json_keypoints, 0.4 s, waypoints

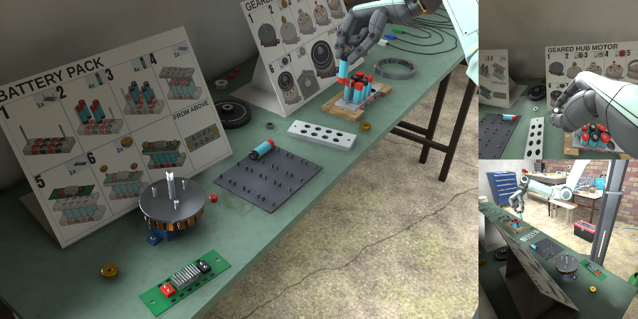R 519 298 177, -47 43 -77, 67 75 1, 5, tips 20 39 148, 21 74 150, 8 54 76, -13 51 68. Base. Camera -537 393 642, 79 12 -60, 14 -99 -1
{"arm": {"points": [575.9, 246.2, 269.5, 510.6, 288.1, 177.1, 527.5, 307.0, 177.3], "thumb": [19.7, 39.4, 148.3], "index": [20.9, 74.1, 149.8], "middle": [8.4, 53.6, 75.9], "ring": [-13.4, 51.3, 67.6]}, "base": [0.0, 0.0, 0.000]}

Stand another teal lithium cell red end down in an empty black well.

{"arm": {"points": [687.7, 163.5, 277.7, 626.9, 210.8, 185.1, 641.1, 224.9, 185.2], "thumb": [20.8, 51.8, 144.6], "index": [23.1, 62.4, 146.6], "middle": [8.3, 53.8, 76.4], "ring": [-13.4, 50.5, 68.1]}}
